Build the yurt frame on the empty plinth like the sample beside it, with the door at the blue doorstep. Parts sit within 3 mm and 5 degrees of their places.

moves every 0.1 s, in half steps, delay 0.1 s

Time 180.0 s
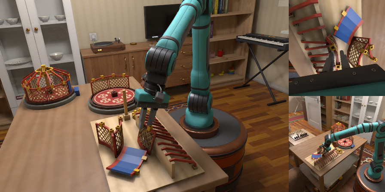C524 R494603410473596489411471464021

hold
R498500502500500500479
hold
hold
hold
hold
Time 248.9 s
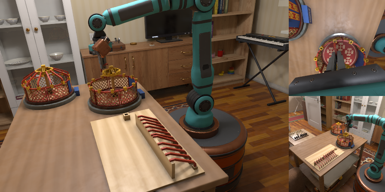C524 R440582528500600501579500561005

hold
hold
R498508502
R498516502
R498522502
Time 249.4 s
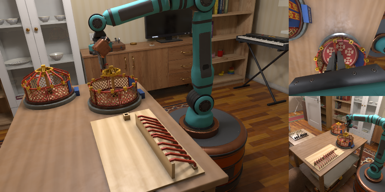C524 R440583528500600500579500561005

R500524502498500500500
R500524502
R498522504
R498520504
R500518504
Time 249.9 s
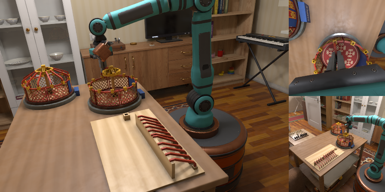C524 R440588528500600499579500561005

R500514502
hold
hold
hold
R498502502500500500513
hold
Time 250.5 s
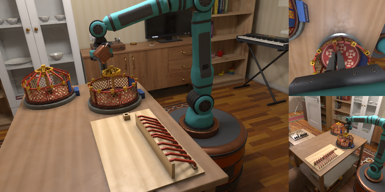C524 R440589528500600499579500561006

hold
R500500504
hold
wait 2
R500488502
R500468502
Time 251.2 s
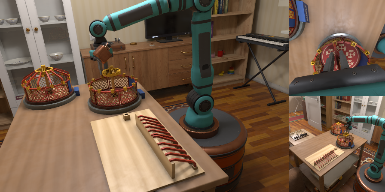C524 R440589528500600499579500561018

R500428502
R502400500500504500500
R511400483500512500500
R527426462500526498500
R551462427500546498500
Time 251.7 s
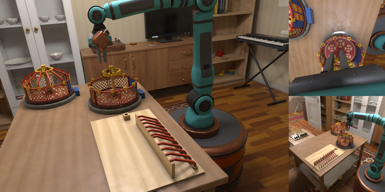C524 R442570525500600500584500555018

R571486399500564498500
R585498380500576500500
R589502372500580500500
R591502370498582500500
R592502368498582500500
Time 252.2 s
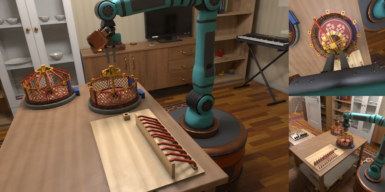C524 R460568499500600501600500502018

R594502368498582500500
R592504368498582500500
R592508368498582500500
R591516370498580500500
R587544376498576498500
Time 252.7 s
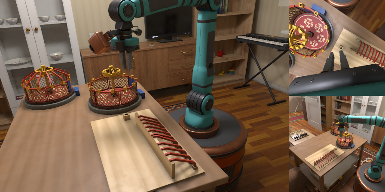C524 R481569469499600501581501441018

R580572385498572498500
R571602399498564498500
R562618410498556500500
R551630427498546500500
R540628445498534500500
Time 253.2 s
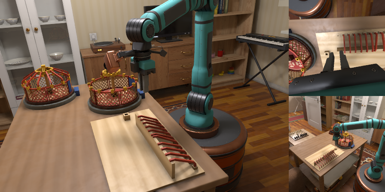C524 R497591446500600501544501410018

R522600467498520500500
R511564487498510500500
R502528500
hold
hold
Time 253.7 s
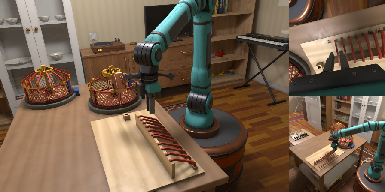C524 R500605442499600500535500406018

hold
R498510502
R498520500
R498532500
R498536502
R498536504
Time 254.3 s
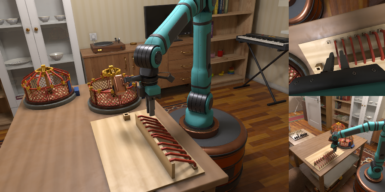C524 R500609441500600500535500406018

R500532504
R500526502
R500520502
R498512502
hold
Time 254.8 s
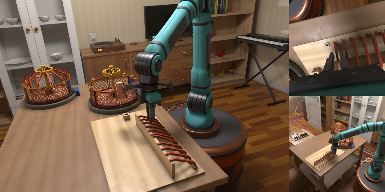C524 R500615442500600500535500406018

hold
R500500502500500498482
hold
hold
hold
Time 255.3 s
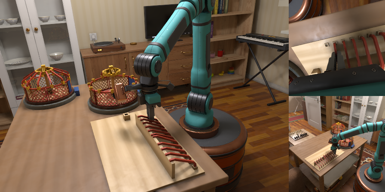C524 R500615442500600500535500406005

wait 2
R498488504
R498468504
R498424506500502500500
R495382510500506500500
R482356531500522500500
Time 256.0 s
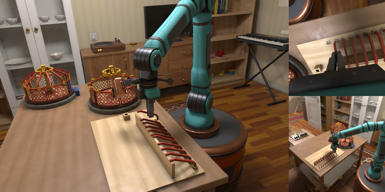C524 R500604442500600500534500406005

R466356556500538500500
R441386590500564500500
R426422617502582500500
R412460636502596500500
R408486644502602500500
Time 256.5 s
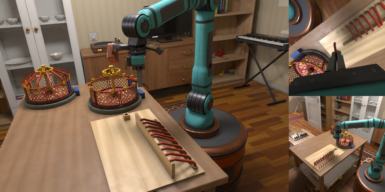C524 R487580461500600499485499401005

R407500646502604500500
R410504642502602500500
R423504619502586500500
R441506592502564500500
R466514556502538500500
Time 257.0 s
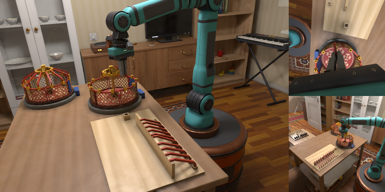C524 R469579489500600499424500435005

R484520527
R493518510
hold
hold
hold
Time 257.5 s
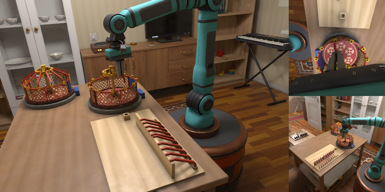C524 R467582492500600500419500441005

R498508502
R498516502502500500500
R498524502
R498526502
R500524502
R500522502
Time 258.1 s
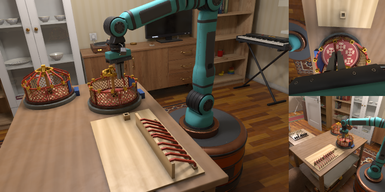C524 R467586492500600501419501441005

R500520502
R500518504
R498512504
hold
hold
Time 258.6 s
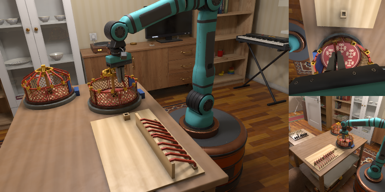C524 R467589492500600501419501441005

R500502502
hold
R500502502500500500513
hold
hold
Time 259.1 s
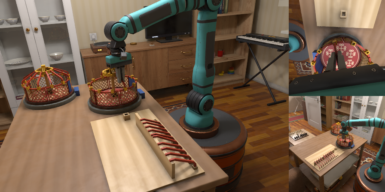C524 R467590492500600501419501441018

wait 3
R498484504
R500466504
R500442502
R502434498500496500500
R511450481500486500500
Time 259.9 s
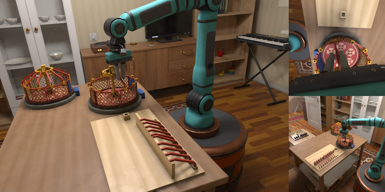C524 R467583492500600501419500441018

R527474458500470500500
R550494421498448498500
R568500393498428498500
R579502371498416498500
R586504366498410500500
